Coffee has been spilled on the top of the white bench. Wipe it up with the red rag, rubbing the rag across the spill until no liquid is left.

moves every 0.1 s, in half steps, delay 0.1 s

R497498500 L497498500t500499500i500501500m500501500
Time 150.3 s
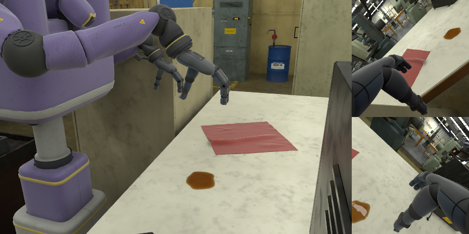C520 R515551430501600500594499466083t517489604i526592607m507592607e426520403 L490576545500600500406500534082t517511604i526408607m507408607e403554580

R492494494500498500500 L511494496500498500500t500489501i500512500m500512500
R483488486500494500500 L533488490500496500500
R473482473500488500500 L559482480500494500500t500492501i500510500m500510500
R465476464500484500500 L581476475500490500500t500496500
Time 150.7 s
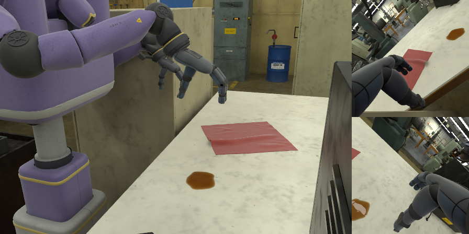C520 R513549428501600499595499469083t517489604i526592607m507592607e425520401 L495575544500600500405500532067t517501605i526418607m507418607e407555578

R460470461500484500500 L592474471500488500500t500495501i500502500m500501500
R459470462500482500500 L592476471501490498500t500489501i500506500m500502500
R457472461500482500500 L594476472501490498500t500499500i500501500m500501500
R457472461502482501500 L594474472498488499500
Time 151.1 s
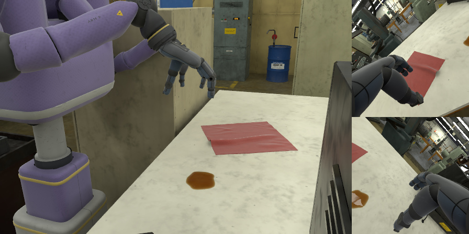C520 R504544420501600499598499482083t517489604i526592607m507592607e417519391 L515570537500600501403500525057t517494606i526422607m507422607e427556570

R459472462502482501500 L594472472498488499500
R460470461501482498500 L595470473501490498500
R460470461501484498500 L596470472501490498500
R459470462500484500500 L594472472498488499500t500501500
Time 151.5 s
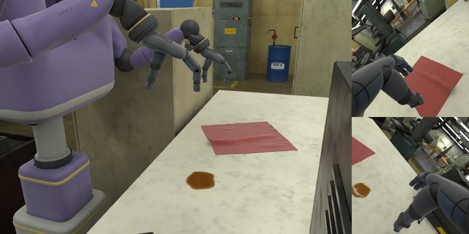C520 R495538411501600500600499495083t517489604i526592607m507592607e408517382 L537564530500600501401499517060t517498606i526422607m507422607e447550561

R459472462500482500500 L592472474498488499500
R459472462502482501500 L595472473500490497500
R459472462502484501500 L592474474500490497500
R463474466500484500500 L584476477498490499500
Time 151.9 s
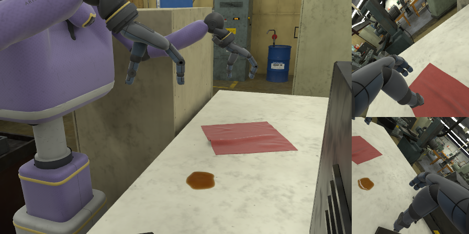C520 R487532403500600500600500508083t517489604i526592607m507592607e399513374 L558559523500600500400500509061t517498606i526422607m507422607e465538552

R470480474500486500500 L568478482498490499500
R478486483500492500500 L546484488
R485492490500496500500 L523492493
L508496499501498498500
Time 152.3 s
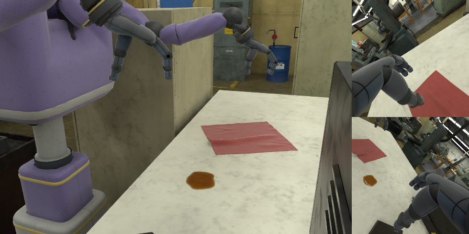C520 R481529397500600500599500517083t517489604i526592607m507592607e392510370 L571556519500600500400500504061t517498606i526422607m507422607e477523546

hold
hold
hold
R498500503 L498500503
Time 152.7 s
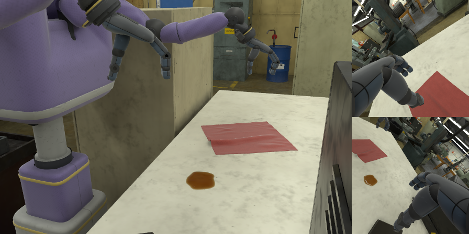C520 R481529397500600500599500517083t517489604i526592607m507592607e391509370 L572556519500600501400500503061t517498606i526422607m507422607e478522545

R498508503e506514502 L498508503e503508500
R498520503e508530503 L496520502e503522500
R499530502e508542503 L496532502e504532498
R499538502e505546504 L499538502e502536497
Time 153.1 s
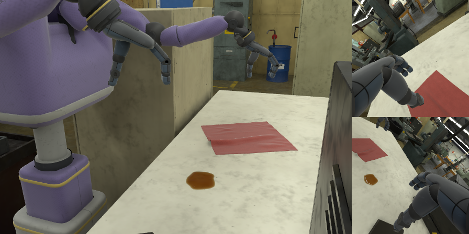C520 R481533397500600500599500517083t517489604i526592607m507592607e392513370 L572559519500600501400500503061t517498606i526422607m507422607e478524545

R499548502e503550502 L499548502e502540497
R499550502e503550502 L497550500e501542498
R497542500e506546502 L496542502e503542500
R496538502e506544502 L496536502e503540500
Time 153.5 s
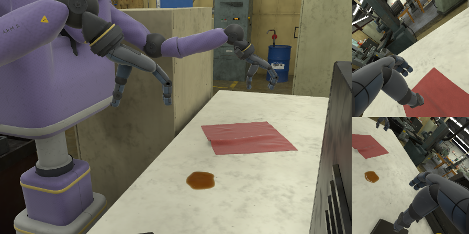C520 R481544397500600500599500517083t517489604i526592607m507592607e392523371 L572570519500600501400500503061t517498606i526422607m507422607e478534545

R498534503e507542501 L498534503e504538498
R499536502e507542501 L499536502e504540498
R499538502e507544501 L497538500e504542498
R499536502e507544501 L497536500e504542498
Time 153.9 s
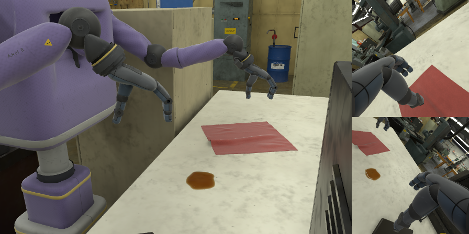C520 R481552397500600500599500517083t517489604i526592607m507592607e392533370 L572579519500600501400500503061t517498606i526422607m507422607e478544545

R498536503e507544501 L498538503e504542498
R496540502e506544499 L498540503e504542498
R497540500e506544499 L497540500e504542498
R497538500e506542499 L497538500e504542498
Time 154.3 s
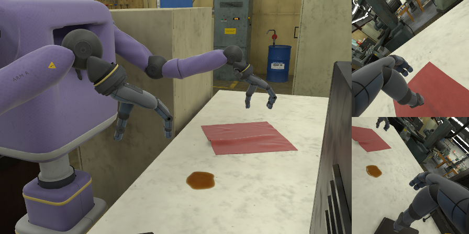C520 R481561397500600500599500517083t517489604i526592607m507592607e392542370 L572588519500600501400500503061t517498606i526422607m507422607e478554545

R499536502e508542499 L496536502e504542498
R499534502e508542499 L496534502e504542498
R498534503e508542499 L497534500e504542498
R496538502e507542498 L499538502e504544498
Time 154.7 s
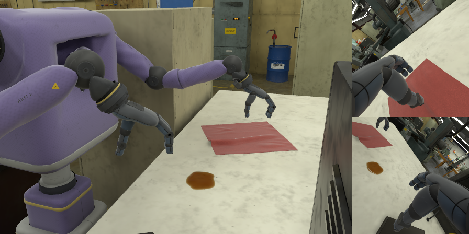C520 R481570397500600500599500517083t517489604i526592607m507592607e393551370 L572597519500600501400500503061t517498606i526422607m507422607e478564545

R497540500e507544498 L499538502e504546498
R499534502e510544497 L496532502e507546498
R498522503e511538499 L496522502e507540498
R498508503e508522499 L498510503e507522498
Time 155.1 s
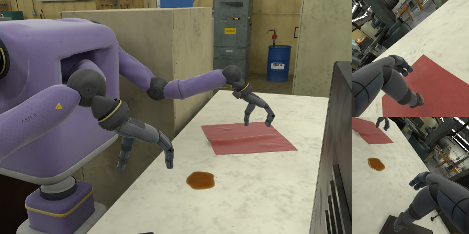C520 R481578397500600500599500517083t517489604i526592607m507592607e393561369 L572605519500600501400500503061t517498606i526422607m507422607e479575545

Re506508499
hold
L497498500
R497500500
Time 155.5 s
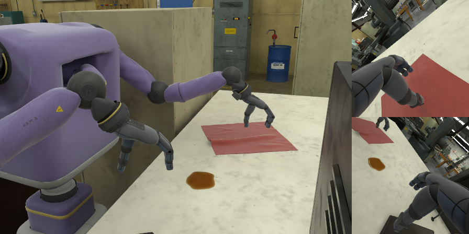C520 R481579397500600500599500517083t517489604i526592607m507592607e394564368 L572605519500600500400500503061t517498606i526422607m507422607e479579544

hold
L499506502
L498522503
L498538503497500500500
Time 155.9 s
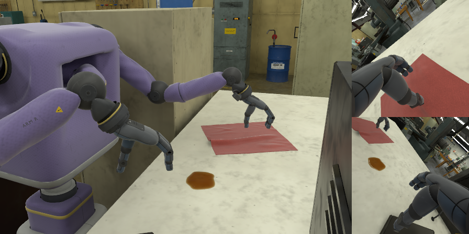C520 R481579397500600500599500517083t517489604i526592607m507592607e394564368 L572607519500600501400500503061t517498606i526422607m507422607e479579544

L499544502
L499544502
L499536502
L499526502
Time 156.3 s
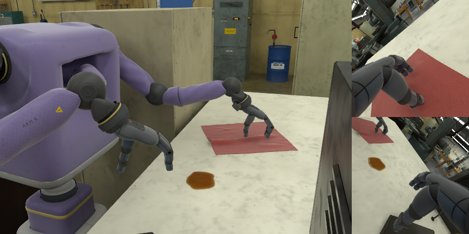C520 R481579397500600500599500517083t517489604i526592607m507592607e394564368 L572616519500600499400500503061t517498606i526422607m507422607e478581545

L496516502
L496508502
L499504502
L499504502
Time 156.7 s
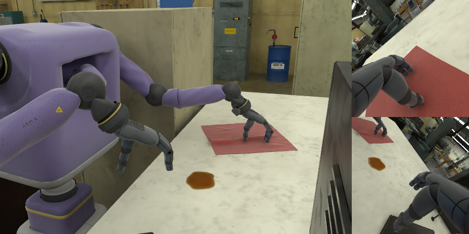C520 R481579397500600500599500517083t517489604i526592607m507592607e394564368 L572620519500600499400500503061t517498606i526422607m507422607e477581545

L499504502
L497504500
L496504502
Li500499500m500499500
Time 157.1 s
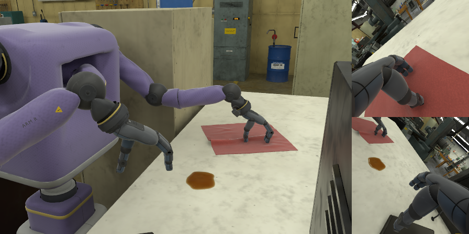C520 R480579397500600500599500517083t517489604i526592607m507592607e394564368 L572621519501600499400501503061t517499606i526422607m507422607e477581545

hold
hold
Lt500495500i500505500m500505500
hold
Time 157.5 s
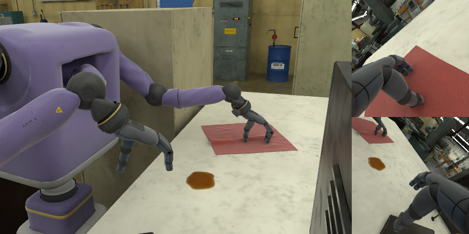C520 R480579397500600500599500517083t517489604i526592607m507592607e394564368 L572621519500600499400500503061t517499606i526421607m507421607e477581545

L496506502
Lt500495500i500505500m500505500
Li500505500m500505500
Lt500495500i500505500m500505500
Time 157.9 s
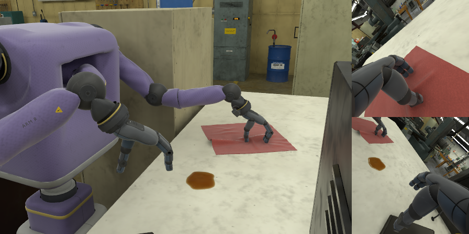C520 R480579397500600500599500517083t517489604i526592607m507592607e394564368 L572621519501600499400501503053t516495606i526427607m507427607e477581545

Lt500495500i500505500m500505500
Lt500495500i500505500m500505500
Lt500495500i500505500m500505500
Lt501500500i500505500m500505500
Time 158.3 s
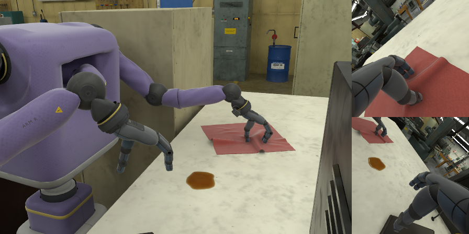C520 R480579397500600500599500517083t517489604i526592607m507592607e394564368 L572620519501600499400501503045t516493605i526432606m507432606e477581545

Li500505500m500505500
Li500505500m500505500
Li500505500m500505500
L495508503i500505500m500505500
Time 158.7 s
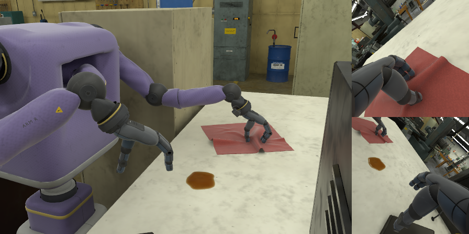C520 R481579397500600500599500517083t517489604i526592607m507592607e394564369 L572620519501600499400501503040t516493605i526437606m507437606e477581545

Li500505500m500505500
Li500505500m500505500
Li500505500m500505500
Li500504500m500504500
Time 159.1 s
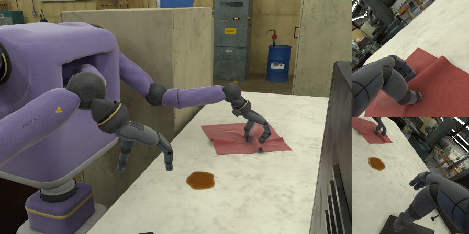C520 R480579397500600500599500517083t517489604i526592607m507592607e394564368 L572620519501600499400501503034t517493605i526442606m507442606e477581545

Li500504500m500504500
Li500504500m500504500
Li500504500m500504500
L494506501i500504500m500504500
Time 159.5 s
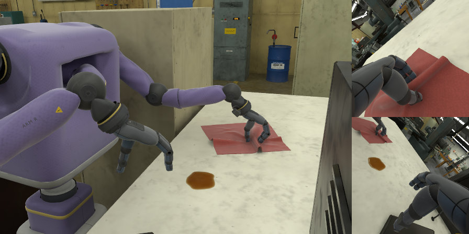C520 R480579397500600500599500517083t517489604i526592607m507592607e394564368 L572620519501600499400501503029t517493605i526447606m507447606e478581545

Li500504500m500504500
Li500504500m500504500
Li500504500m500504500
Li500504501m500504501
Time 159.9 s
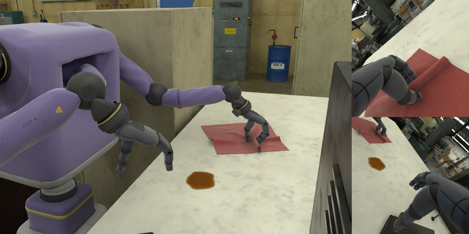C520 R481579397500600500599500517083t517489604i526592607m507592607e394564368 L572621519500600499400500503024t517492605i526452606m507452606e478581545

L495508503i500504501m500504501
Li500504500m500504500
Li500504500m500504500
L493508502t501483499i500505497m500502499
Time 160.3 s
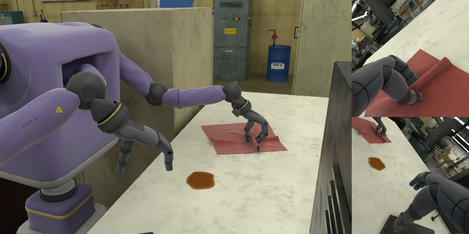C520 R480579397500600500599500517083t517489604i526592607m507592607e394564368 L572621519501600499400501503019t517493605i526458606m507458606e478581545

Lt502469495i500512493m500506497
L496506502t503458488i500519487m500510494
Lt503465487i500519488m500510495
hold
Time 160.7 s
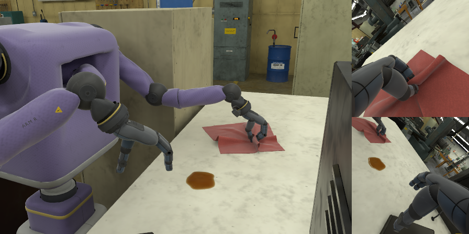C520 R480579397500600500599500517083t517489604i526592607m507592607e394564368 L572621519500600499400500503000t517475604i526463603m507463603e478581545

Lt503472488
Lt503471487m500508496
Lt504470487
hold
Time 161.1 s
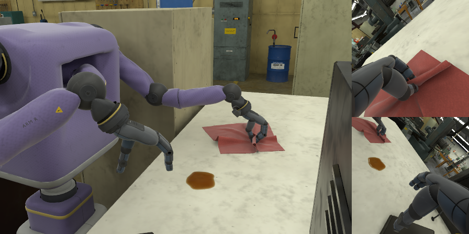C520 R481579397500600500599500517083t517489604i526592607m507592607e394564369 L572621519500600499400500503000t517475604i526464604m507464604e478581545

hold
hold
hold
hold
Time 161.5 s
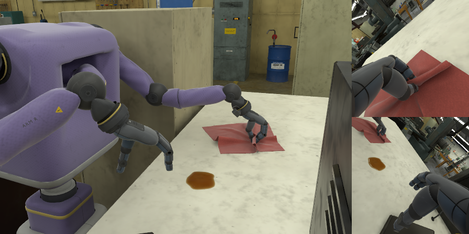C520 R481579397500600500599500517083t517489604i526592607m507592607e394564368 L572621519500600499400500503000t517475604i526464604m507464604e478581545

hold
hold
hold
hold
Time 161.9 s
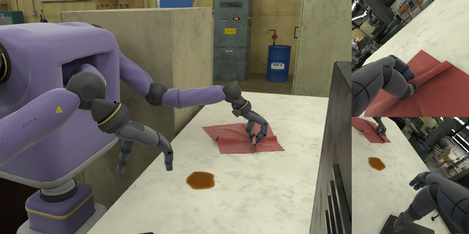C520 R480579397500600500599500517083t517489604i526592607m507592607e394564368 L572621519500600499400500503000t517475604i526464604m507464604e478581545

hold
hold
hold
hold
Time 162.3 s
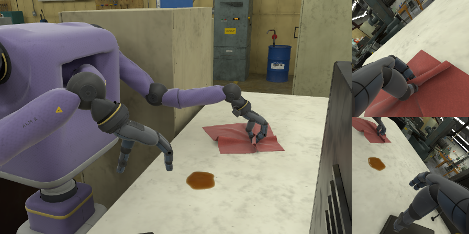C520 R480579397500600500599500517083t517489604i526592607m507592607e394564368 L572621519500600499400500503000t517475604i526464604m507464604e478581545

hold
hold
hold
hold
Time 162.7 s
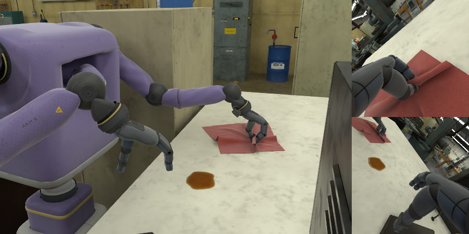C520 R480579397500600500599500517083t517489604i526592607m507592607e394564368 L572621519500600499400500503000t517475604i526464604m507464604e478581545

hold
hold
hold
hold
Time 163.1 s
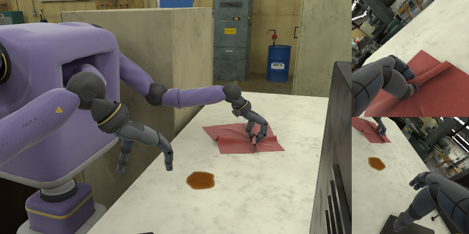C520 R480579397500600500599500517083t517489604i526592607m507592607e394564368 L572621519500600499400500503000t517475604i526464604m507464604e478581545

hold
hold
hold
hold
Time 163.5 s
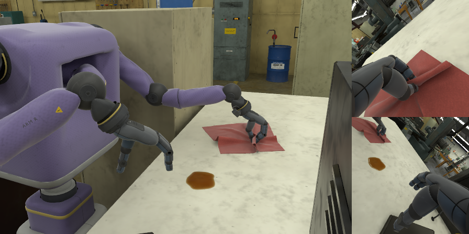C520 R480579397500600500599500517083t517489604i526592607m507592607e394564368 L572621519500600499400500503000t517475604i526464604m507464604e478581545

hold
hold
hold
hold
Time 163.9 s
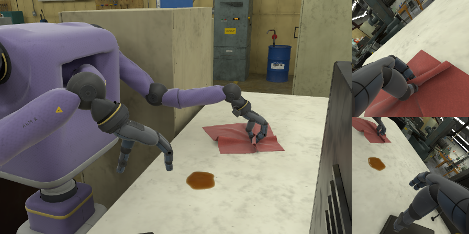C520 R481579397500600500599500517083t517489604i526592607m507592607e394564368 L572621519500600499400500503000t517475604i526464604m507464604e478581545

hold
hold
hold
hold
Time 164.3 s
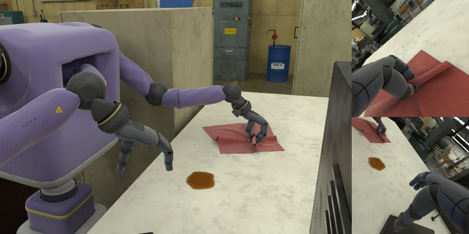C520 R480579397500600500599500517083t517489604i526592607m507592607e394564368 L572621519500600499400500503000t517475604i526464604m507464604e478581545

hold
hold
hold
hold
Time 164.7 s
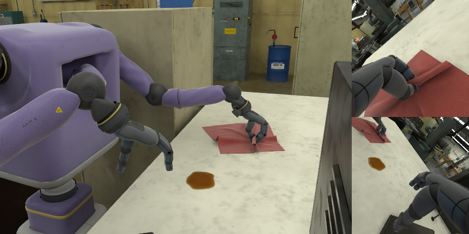C520 R480579397500600500599500517083t517489604i526592607m507592607e394564368 L572621519500600499400500503000t517475604i526464604m507464604e478581545

hold
hold
hold
hold
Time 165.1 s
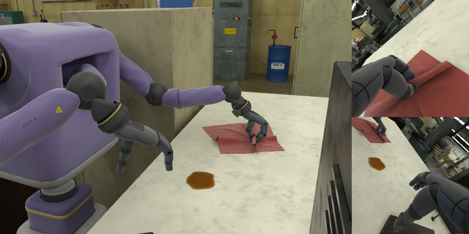C520 R480579397500600500599500517083t517489604i526592607m507592607e394564368 L572621519500600499400500503000t517475604i526464604m507464604e478581545

hold
hold
hold
hold
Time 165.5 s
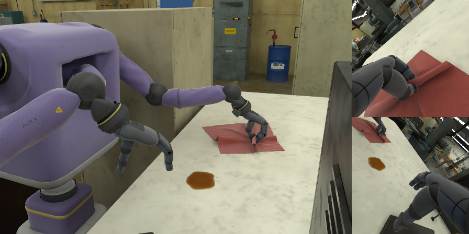C520 R480579397500600500599500517083t517489604i526592607m507592607e394564368 L572621519500600499400500503000t517475604i526464604m507464604e478581545

hold
hold
hold
L493482489500506500500e505496504
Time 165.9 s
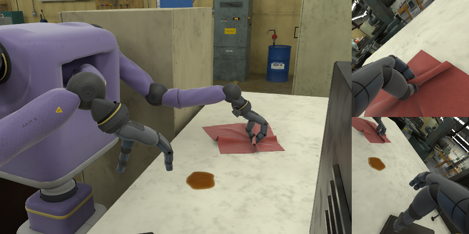C520 R480579397500600500599500517083t517489604i526592607m507592607e394564368 L572621519500600499400500503000t517475604i526464604m507464604e478581545

L488468473500512500500e507494508
L485454448500516500500t504470486e514486508
L479450427500520500500e519478502
L476462415500522500500e514478483
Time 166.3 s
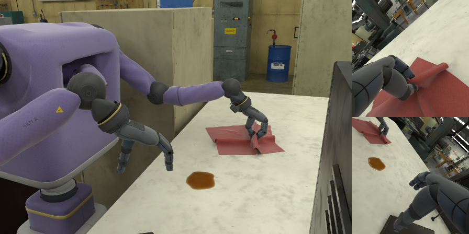C520 R481579397500600500599500517083t517489604i526592607m507592607e394564368 L570614510500600500401500513000t517474604i526464604m507464604e479580546

L474480408500522500500
L465494406499522502500
L457496410499522502500
L445498418500522500500
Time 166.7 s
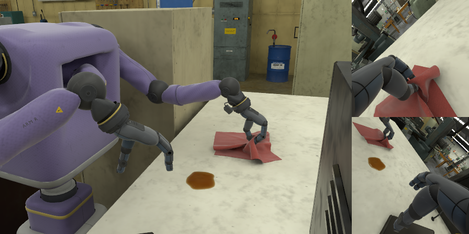C520 R481579397500600500599500517083t517489604i526592607m507592607e394564368 L563610490500600499404500529000t517474604i526464604m507464604e479577540

L435500428500522500500e486514492
L424502438500522500500e493514512
L419502444500522500500e494514518
L417502444500522500500e490514510
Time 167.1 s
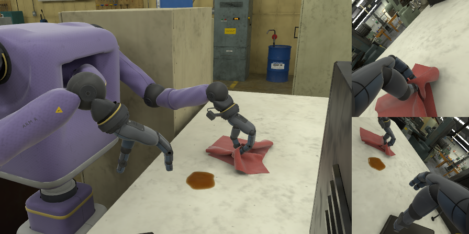C520 R481579397500600500599500517083t517489604i526592607m507592607e394564368 L548610474500600500410500545000t517474604i526464604m507464604e476580538

L414504444500522503500e484516498
L415502443499522502500
L415502443500522500500
L418502445500522500500
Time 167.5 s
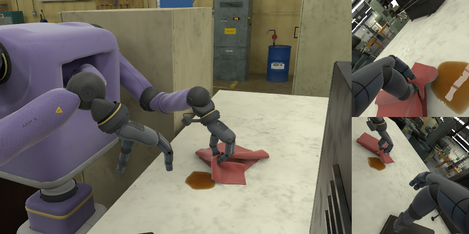C520 R480579397500600500599500517083t517489604i526592607m507592607e394564368 L530611462500600500419500559000t517474604i526464604m507464604e473584539

L418502445499522502500
L419508444499522502500
L422518441500522500500e487502477
L432526444500520500500e504490482
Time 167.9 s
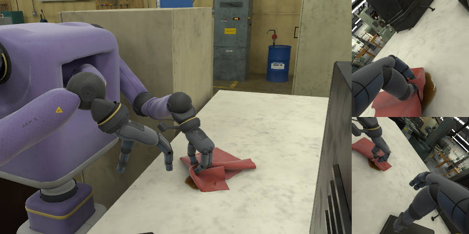C520 R480579397500600500599500517083t517489604i526592607m507592607e394564368 L512613449500600500430500571000t517474604i526464604m507464604e467588534

L444530451500516500500e511486486
L460528466500512500500e506490487
L475520477499510502500e503492490
L486512492e502494494
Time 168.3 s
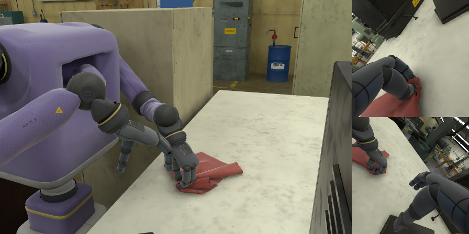C520 R481579397500600500599500517083t517489604i526592607m507592607e394564368 L502619439500600500438500579000t517474604i526464604m507464604e468586531

L493508499e501498498
hold
hold
hold
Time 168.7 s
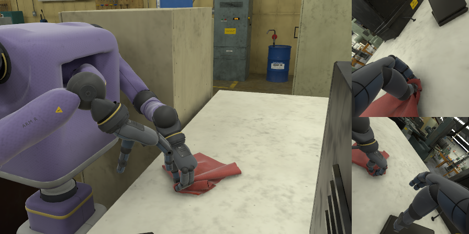C520 R480579397500600500599500517083t517489604i526592607m507592607e394564369 L501619438500600500440500580000t517474604i526464604m507464604e468585530

L503508500
L535506475500496500500
L568506452500492500500
L572504458500490500500
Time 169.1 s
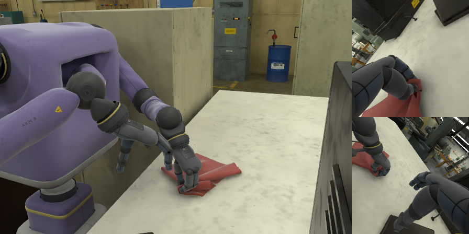C520 R480579397500600500599500517083t517489604i526592607m507592607e394564369 L506619434500600500438500579000t517474604i526464604m507464604e469583527

L554504484500490500500
L522504517498490499500
L491504544498490499500
L455504566500492500500
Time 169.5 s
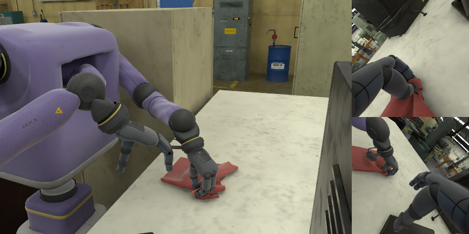C520 R481579397500600500599500517083t517489604i526592607m507592607e394564369 L514619431499600500433500574000t517474604i526464604m507464604e470575518

L429506579502492501500
L416506584503490500500
L417506582503490500500
L441506571502490501500
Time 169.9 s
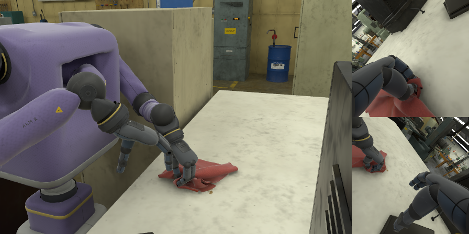C520 R480579397500600500599500517083t517489604i526592607m507592607e394564368 L500619447500600500428500570000t517474604i526464604m507464604e467588534

L471506556502490501500
L506506531502490501500
L536506503502490501500
L566506471500490500500
